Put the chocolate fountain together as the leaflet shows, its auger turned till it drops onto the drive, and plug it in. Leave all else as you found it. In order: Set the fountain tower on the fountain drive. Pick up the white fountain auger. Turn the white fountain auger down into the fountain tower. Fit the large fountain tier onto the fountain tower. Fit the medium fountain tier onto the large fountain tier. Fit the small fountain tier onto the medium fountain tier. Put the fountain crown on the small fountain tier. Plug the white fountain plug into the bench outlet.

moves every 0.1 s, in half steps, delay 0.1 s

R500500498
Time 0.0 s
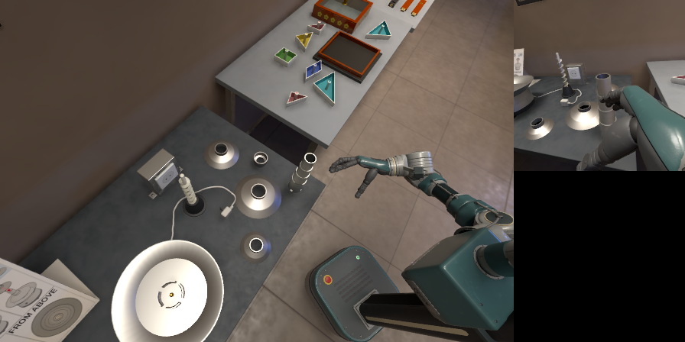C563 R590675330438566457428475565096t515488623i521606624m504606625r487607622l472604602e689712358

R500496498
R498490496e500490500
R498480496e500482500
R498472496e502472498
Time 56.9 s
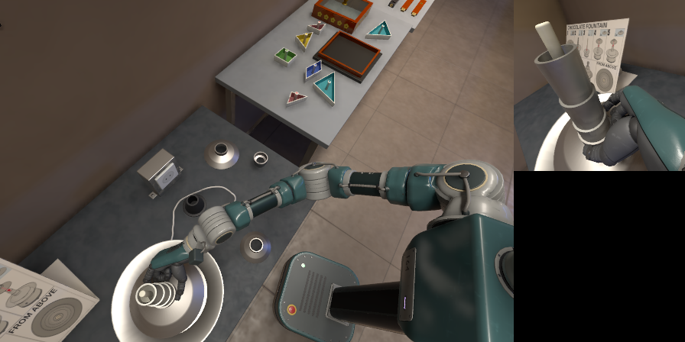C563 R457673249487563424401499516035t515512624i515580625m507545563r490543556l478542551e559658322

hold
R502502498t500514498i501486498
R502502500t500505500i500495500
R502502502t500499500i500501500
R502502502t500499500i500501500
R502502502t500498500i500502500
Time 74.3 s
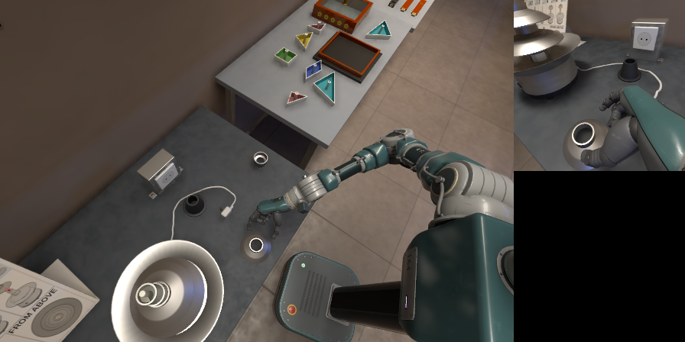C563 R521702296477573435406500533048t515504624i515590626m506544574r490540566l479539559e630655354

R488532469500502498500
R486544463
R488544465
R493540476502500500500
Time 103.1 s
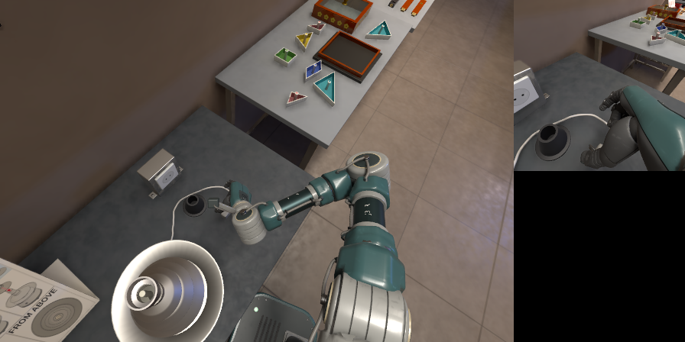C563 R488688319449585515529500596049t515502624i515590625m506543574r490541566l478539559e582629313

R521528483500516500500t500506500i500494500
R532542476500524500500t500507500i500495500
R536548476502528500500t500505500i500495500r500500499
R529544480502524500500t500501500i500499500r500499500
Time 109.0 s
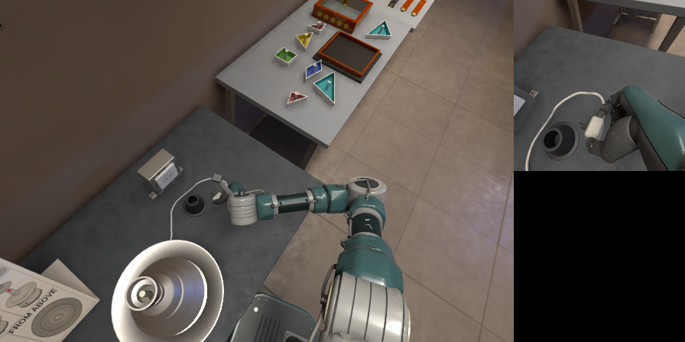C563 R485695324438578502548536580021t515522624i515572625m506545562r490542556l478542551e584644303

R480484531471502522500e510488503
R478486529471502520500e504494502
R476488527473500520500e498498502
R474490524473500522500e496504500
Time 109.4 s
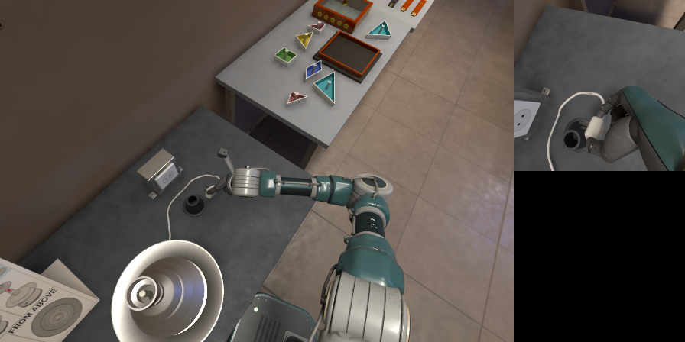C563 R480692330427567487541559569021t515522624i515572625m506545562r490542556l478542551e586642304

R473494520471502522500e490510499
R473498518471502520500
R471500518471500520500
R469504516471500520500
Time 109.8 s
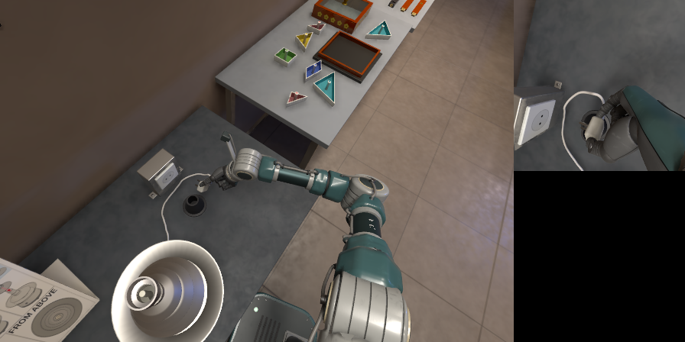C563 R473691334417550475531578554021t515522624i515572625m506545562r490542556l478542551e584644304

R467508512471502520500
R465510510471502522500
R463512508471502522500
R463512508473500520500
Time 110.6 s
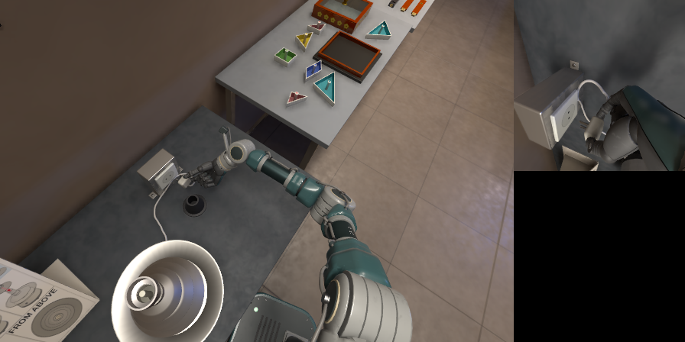C563 R457695339408509463504599515021t516522624i515572625m506545562r490542556l478542551e567657300

R470520498483500511500
R482512495492500507500
R492504496
hold
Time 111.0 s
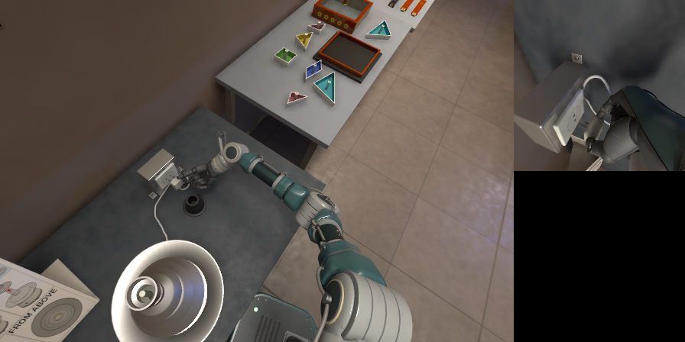C563 R451699339408498462496600504021t516522624i515572625m506545562r490542556l478542551e557662298

hold
hold
R498502500504502502500
R494506504508502506500
R492506504510502507500
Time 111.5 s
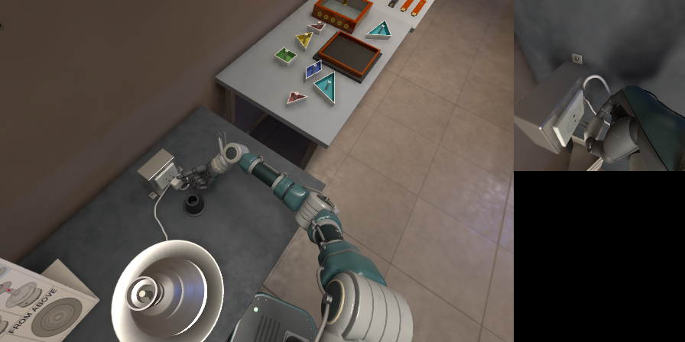C563 R451699339407498463495600506021t516522624i515572625m506545562r490542556l478542551e557663297

R490504503508500506500
R490500505
R488498507
R490498507
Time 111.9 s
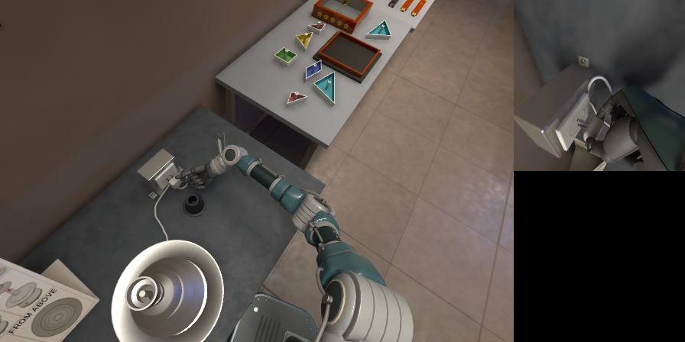C563 R449700341407496463492599510021t516522624i515572625m506545562r490542556l478542551e554663297

R490498505
hold
hold
hold
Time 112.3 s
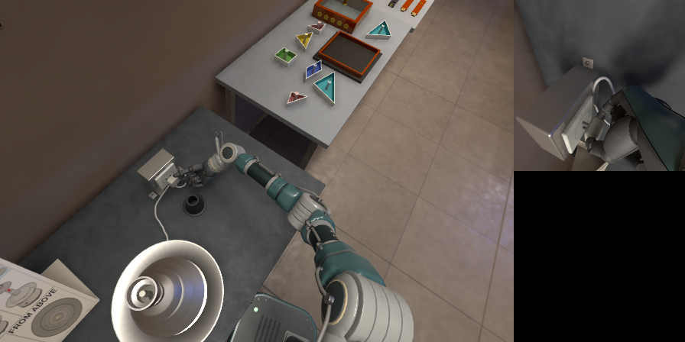C563 R447700342407496463492599509021t516522624i515572625m506545562r490542556l478542551e552663297

R492496504500502498500
R488494507
R485494509498500498500
R483494509
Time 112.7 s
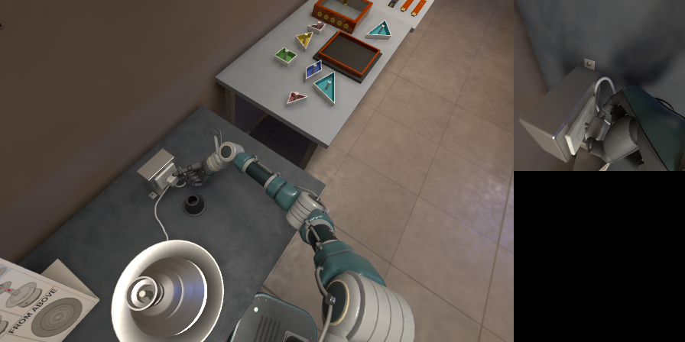C563 R446700343407497463493599509021t515522624i514572625m506545562r490542556l478542551e550662298

R488494507
hold
hold
R496496502502502500500t502507499i502491499
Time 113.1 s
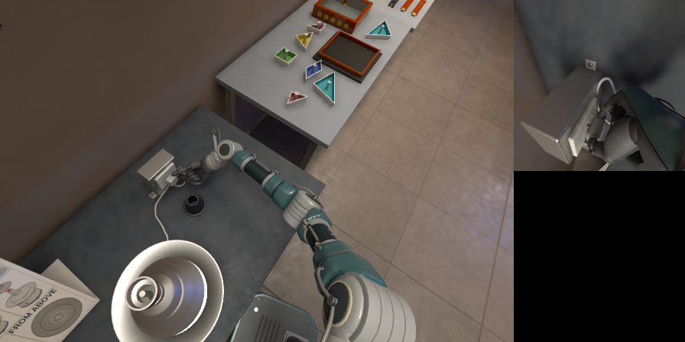C563 R445700344407497462494600508021t513523623i514572625m506545562r490542556l478542551e548662299

R500496500t500499500i500499500
R502498500i500501500
R502498498t500499500i500502500
R502498496t500499500i500502500
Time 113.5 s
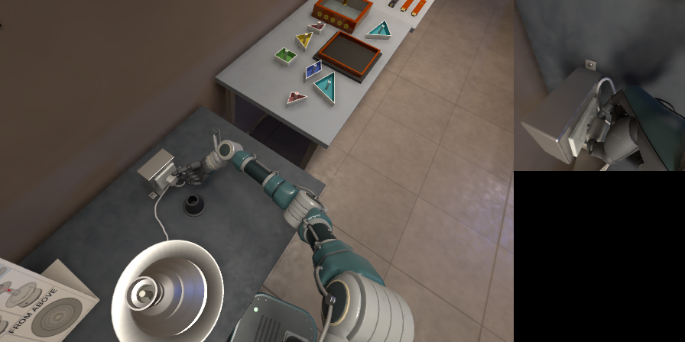C563 R445700344407497463494599508024t513520624i514574625m506545562r490542556l478542551e549662299

R506498494t500498500i500503500
R517496487t501492500i500506500m500499504r500500503l500499503
R525494480t502492501i501506500m500498507r500499504
R532494476t502494501m500499508r501497505l501498506
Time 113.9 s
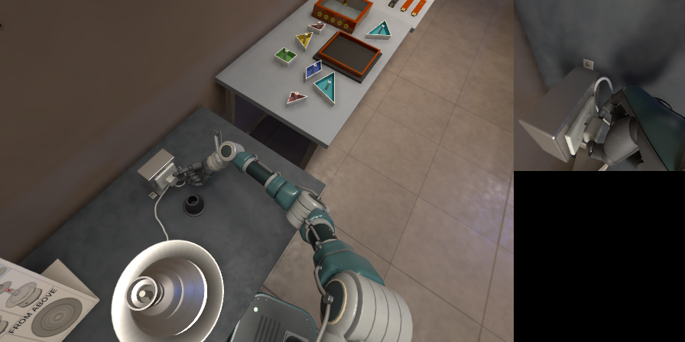C563 R447700342407498463494599508030t513516624i514579625m506544564r490542558l478541552e551662298

R531494478m500499507r500499506l500499503
R521496485m500500505l500500503
Rr500501503l500500502
Rr500500502
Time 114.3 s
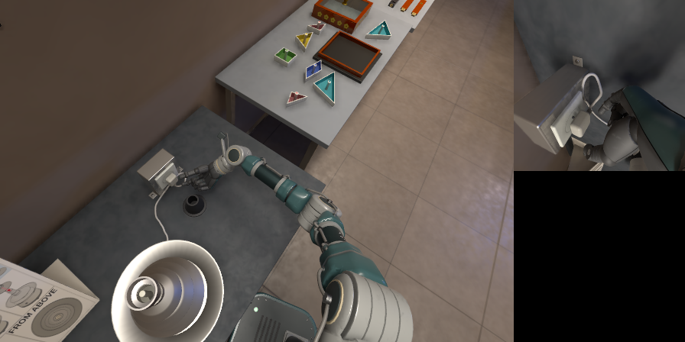C563 R453699339407498463494599508035t515512625i515581625m506543573r490540564l478540557e559663296

Rm500500501r500500502
R500496496l501500501
R497482486
R493470476
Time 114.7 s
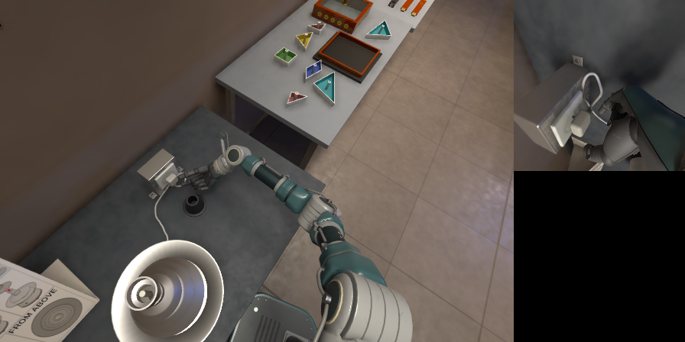C563 R452698338407497463494599508035t515512625i515581625m506543574r490540566l479540558e560663296

R488464473l500499501e512490507
R481464479
R480476493
R482490505
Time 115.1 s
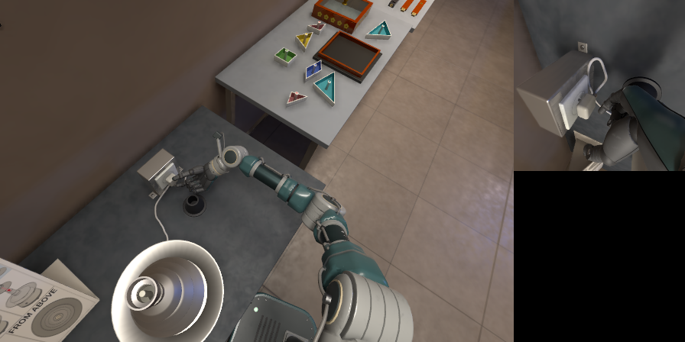C563 R449692334407498463494599508035t515512625i515581625m506543574r490540566l478539559e561662297

R483498511
R483498509
R485496511
R485496513
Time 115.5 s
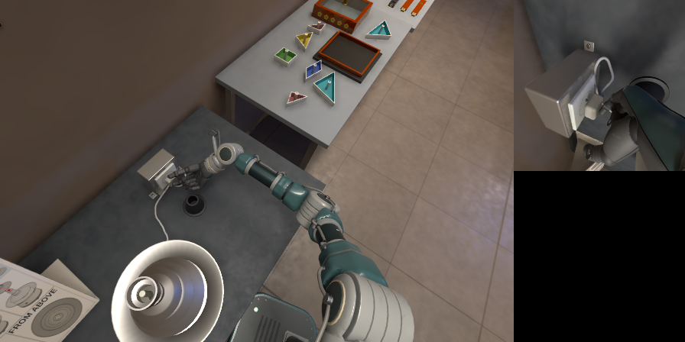C563 R446692336407498463495600508035t515512625i513581625m506543574r490540566l478539559e557661299

R485494513i503501501
hold
Ri504501501
hold
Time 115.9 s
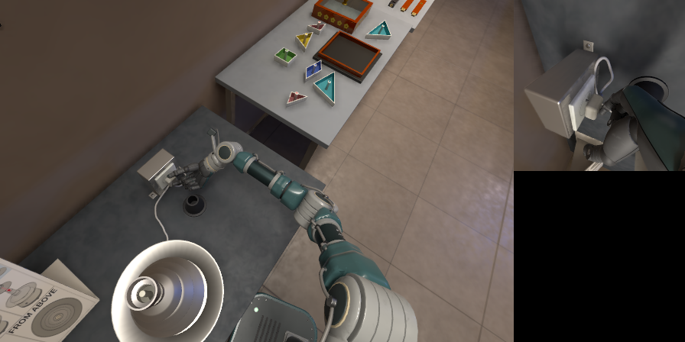C563 R446692336408499462496600506035t515512625i513581625m506543574r490540566l478539559e555661299

hold
R481494515i505502501
R475494518
R473494518i506502501
hold
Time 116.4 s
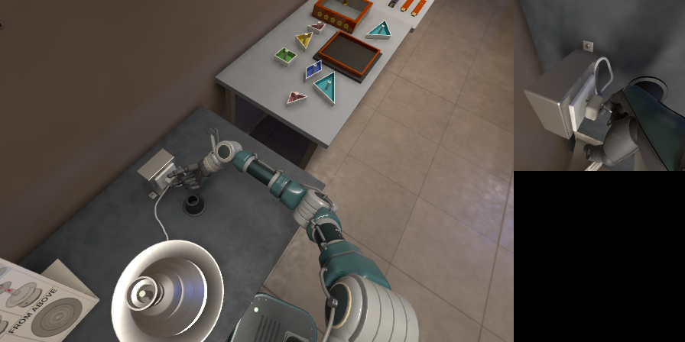C563 R446692337408499461497600506035t515512625i513581625m506543574r490540566l478539559e554660300

Ri507503500
hold
R483492511
R496494504i508504501
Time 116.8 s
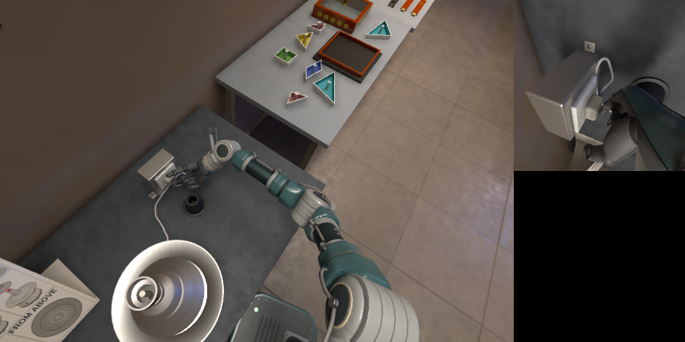C563 R445692337408500461497600506034t515512625i513580624m506543574r490540566l478539559e553660300

R510494493
R527490482i508503502
R542482472
R554462467i499500500
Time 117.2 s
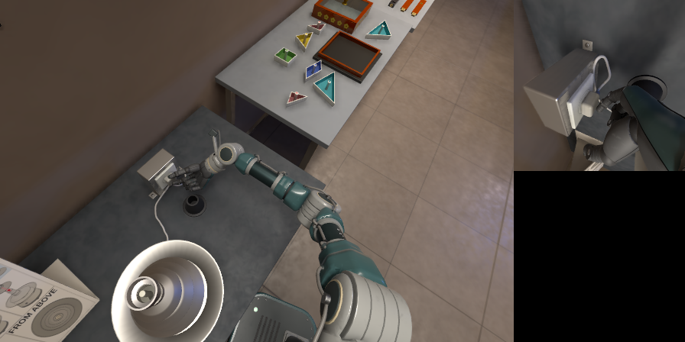C563 R448691335407498463495600508036t515512625i521584626m506543574r490540566l478539559e558661299

R560440470i495498499
R556434473i494498499
R548442475
R535456482
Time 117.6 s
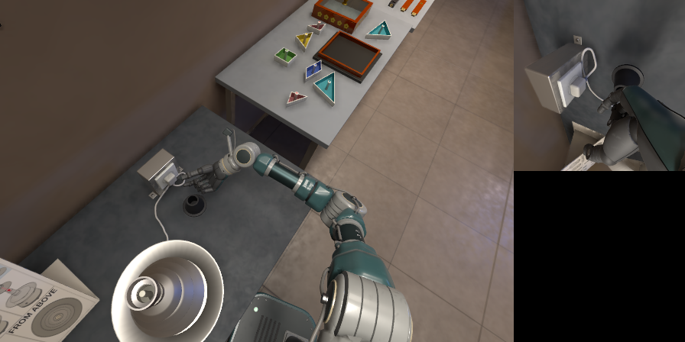C563 R460680329407498464494599509035t515512625i516582625m506543574r490540566l478539559e574657297

R523470487
R512484493
R504494496
hold
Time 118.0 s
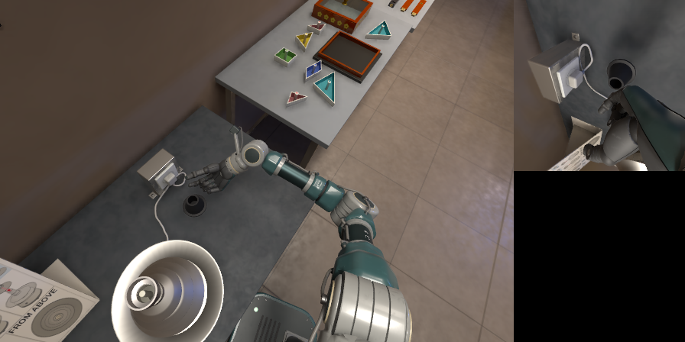C563 R465674328407498463494599508035t515512625i515582625m506543574r490540566l478539559e581655297

hold
hold
hold
hold
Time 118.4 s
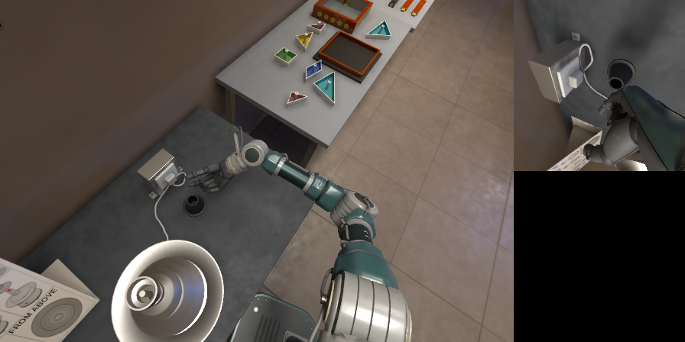C563 R465674328407498463494599508035t515512625i515582625m506543574r490540566l478539559e581655297

hold
hold
hold
hold
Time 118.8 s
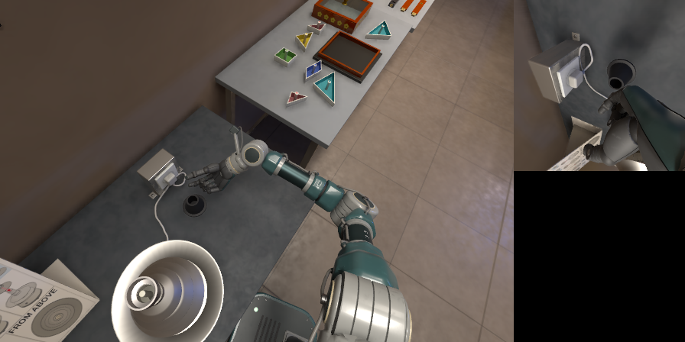C563 R465674328407498463494599508035t515512625i515582625m506543574r490540566l478539559e581655297

done
